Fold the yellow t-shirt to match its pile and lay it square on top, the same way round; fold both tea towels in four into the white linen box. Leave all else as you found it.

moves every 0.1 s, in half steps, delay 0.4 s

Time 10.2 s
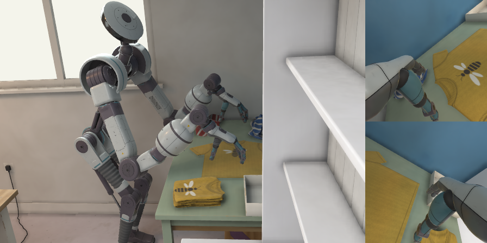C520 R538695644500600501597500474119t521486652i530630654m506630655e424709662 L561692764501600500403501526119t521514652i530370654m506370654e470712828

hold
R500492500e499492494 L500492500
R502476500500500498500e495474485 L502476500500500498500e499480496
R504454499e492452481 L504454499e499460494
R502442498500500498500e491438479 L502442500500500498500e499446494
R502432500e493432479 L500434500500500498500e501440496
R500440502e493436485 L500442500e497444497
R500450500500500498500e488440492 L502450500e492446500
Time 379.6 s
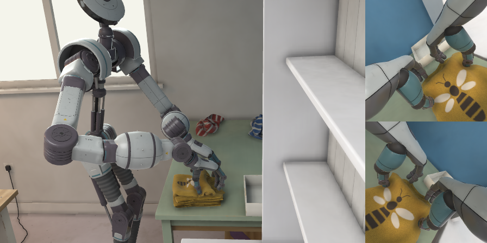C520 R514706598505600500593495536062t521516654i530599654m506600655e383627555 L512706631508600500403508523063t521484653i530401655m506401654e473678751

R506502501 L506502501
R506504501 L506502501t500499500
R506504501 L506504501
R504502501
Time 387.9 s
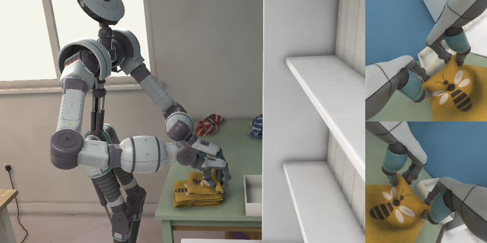C520 R527705599521598501591480535003t520537654i530562655m507561655e386633558 L525704632524597501405523523006t522461654i534434655m505435655e477675753

R504498499i500514498m500512500 L504498499i499488499m500490499
R504498499t501497500i500505499m500504500 L502496500t500503500i500497500m500498499
R502496502t500501500 L502496500
R502496502 L502498502i500502501
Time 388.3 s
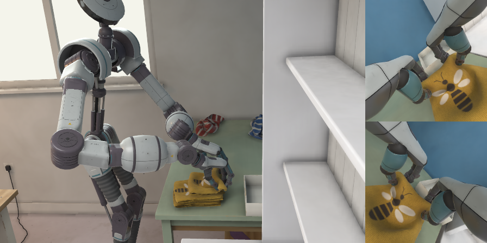C520 R528703600521598502591480535029t521532653i530581655m506582654e386633558 L526703633524597502406523523031t521468653i530417655m506416655e478675752

R504496501 L504498501
hold
R502498500 L502498500
R502500500
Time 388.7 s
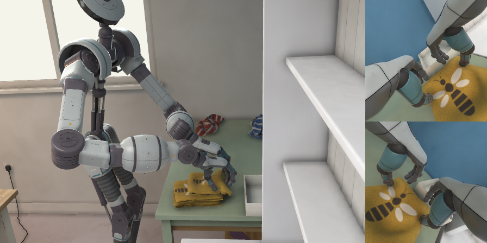C520 R528703600521598502591480535042t521527653i530589654m506589654e387633558 L526703633524597502406523523042t521473653i530410654m506411654e478675752

L500498500
hold
hold
hold
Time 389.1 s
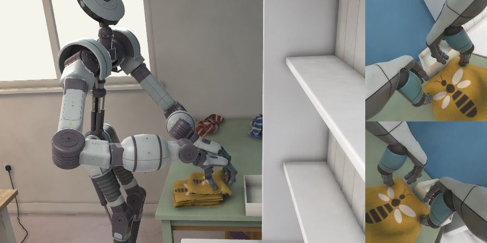C520 R529702600521598502591480535041t521527653i530589654m506589654e387633558 L527702633524597502406523523042t521473653i530411655m506411654e479674752

hold
R500482500498500502500t500502500i500499500m500498500 L500484500t500498500i500502500m500502501
R498462500499500504500i500500501m500499500 L500464500t501497499i500503499m500500501
R496446501499500506500t501510498i500495499m500497499 L496446499t501490498i500507498m500502499e515488495
R488446501499498506500t500501500i500498500m500499500 L485446499500502500500t500499500i500501500m500501500e515488493
R469454499499498506500t500503500i500497500m500499500 L466454495t500496500i500503500m500503499e506496490
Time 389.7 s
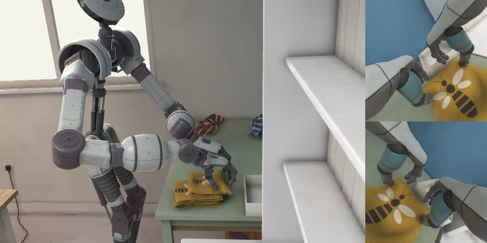C520 R529702600521598502591480535041t521527653i530589654m506589654e387632557 L527702633524597502405523523042t521473653i530411655m506411654e479674752

R446466498499496506500t500508499i500494499m500497500 L449466491500504500500t499504501i500497501m500500501e495502487
R434480497499496504500t500497501i500500501m500500501 L436482490t500503501e486508485
R432486497499496504500i500502501 L432486489502504502500e484508483
R432498499499496506500i500504501 L432496491503504503500e480512484
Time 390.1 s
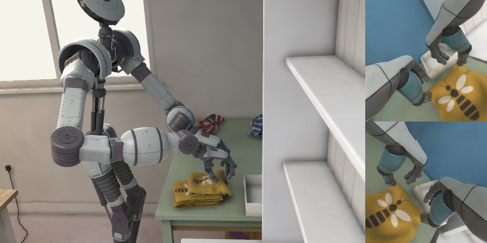C520 R527691600517599501592484536033t522533652i530586654m506587654e386626555 L525691633525597501406523524033t522468652i530415654m506413654e481672751

R434504498500496508500m500501500 L436504490501504504500e478512484
R442510499502496508500 L442510490501504504500
R451512499501496506500 L451510493501504504500
R461514499501496504500 L462512494
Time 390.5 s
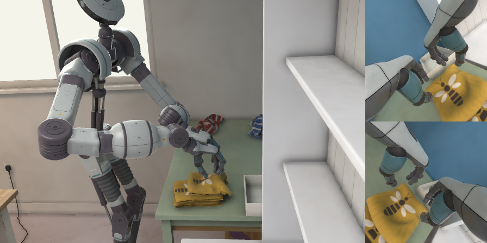C520 R513687599514599500591487539035t522531653i530586655m506586655e376616551 L511687630524597501406523527037t521471653i530414655m506413655e478674748

R469512499499498504500 L470512494
R484506500 L483508496500500502500
hold
hold
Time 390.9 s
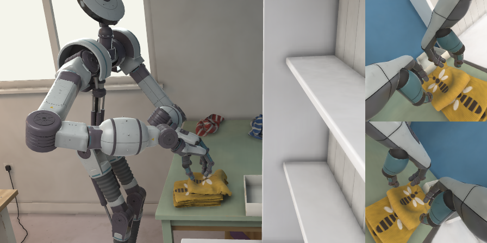C520 R502689599510599500591491541037t521529653i530587655m506587655e370609549 L500689629522598501407520529037t521471653i530414655m506413655e473677746

hold
R492508502502502498500 L497506503502504498500
R483514506501504494500 L491514504501508494500
R477522507502508489500 L487524505500510492500
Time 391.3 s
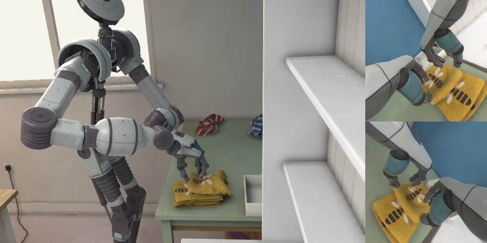C520 R499690599509600500591492542037t521529653i530587655m506587655e369607549 L497691628521598501406520529037t521471653i530414655m506413655e472678745

R477526507501508487500 L487528505502510489500e508502525
R481534506502508489500 L493534504502510489500
R489538505502508489500 L497538503500510492500
R496536501500504492500 L498536502501506496500
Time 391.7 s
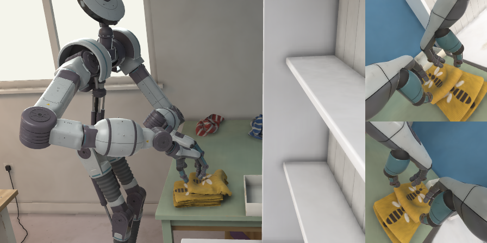C520 R497693600511599500591490540037t521529654i530587655m506587655e366606549 L496693628524597500408522533037t521471653i530414655m506413655e472678748

R498530500499502494500 L498530500500502498500
R498524500499500496500 L500524498
R498522500501500496500 L500522500
hold
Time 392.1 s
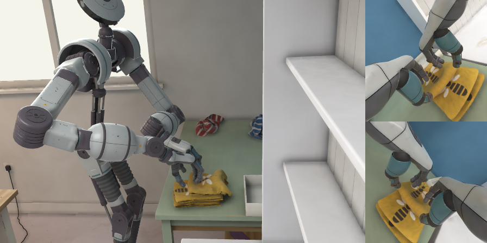C520 R494700601519598500592482534037t521529654i530587655m506587655e363608550 L494700629530595500412528540037t521471653i530414655m506413655e472679753

hold
hold
hold
hold
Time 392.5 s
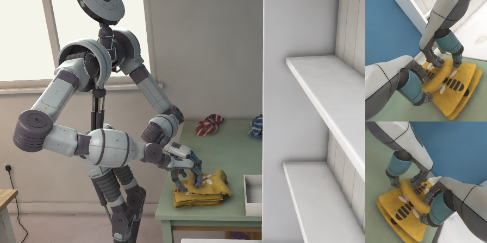C520 R494705601522597500592479534037t521529654i530587655m506587655e362611550 L494705629531595499413528540037t521471653i530414655m506413655e471680754

R500502500 L500502500
L500504500
R500504500 L500504500
R500504500 L502504500
R500504500
